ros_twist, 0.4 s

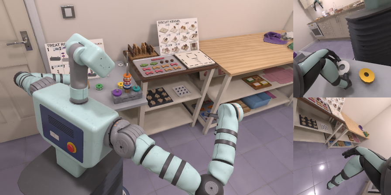R 430 -498 268, 0 0 -100, 100 0 0, 81, tips 13 -10 103, 18 89 104, 3 90 105. L 300 294 21, -44 -10 -89, -21 98 -1, 26, tips 13 -13 91, 13 -66 91, 5 -37 58. Base. Camera -288 -478 942, 67 35 -65, 52 -85 8

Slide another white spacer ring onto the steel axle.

right_twist: {linear: {x: 0.000, y: 0.000, z: 0.000}, angular: {x: 0.00, y: 0.00, z: 0.00}}
right_gripper: {position: 0.081}
right_thumb: {thumb_x: 0.000, thumb_y: 0.000, thumb_z: 0.000}
right_index: {index_x: 0.000, index_y: 0.000, index_z: 0.000}
right_middle: {middle_x: 0.000, middle_y: 0.000, middle_z: 0.000}
left_twist: {linear: {x: 0.085, y: -0.015, z: 0.157}, angular: {x: 0.00, y: -0.01, z: 0.18}}
left_gripper: {position: 0.022}
left_thumb: {thumb_x: 0.000, thumb_y: 0.000, thumb_z: 0.000}
left_index: {index_x: 0.000, index_y: 0.000, index_z: 0.000}
left_middle: {middle_x: 0.000, middle_y: 0.000, middle_z: 0.000}
cmd_vel: {linear: {x: 0.000, y: 0.000}, angular: {z: 0.000}}
